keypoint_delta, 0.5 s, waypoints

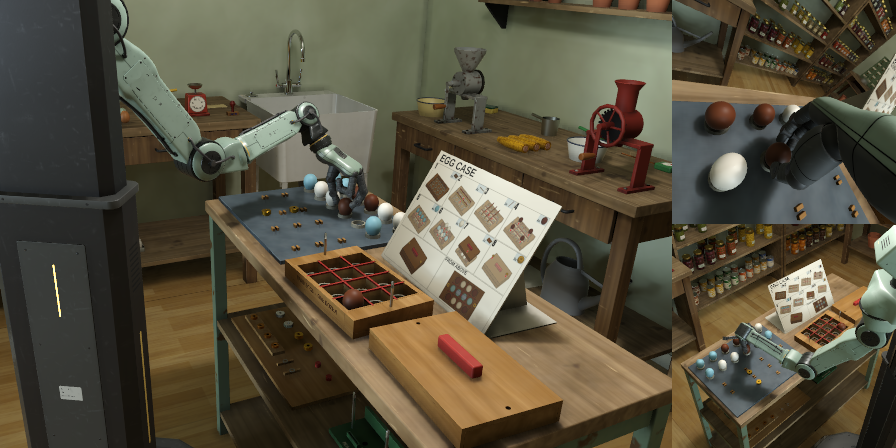R 48 614 1732, 0 100 0, 95 0 -31, 31, tips 20 32 148, 30 83 149, 8 82 149, -13 48 76. Base. Camera 674, 1 37 93, 100 -4 0

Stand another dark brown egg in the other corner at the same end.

R501474499514499494484499504t500514497i500491499m500493498r500501494 B500500500
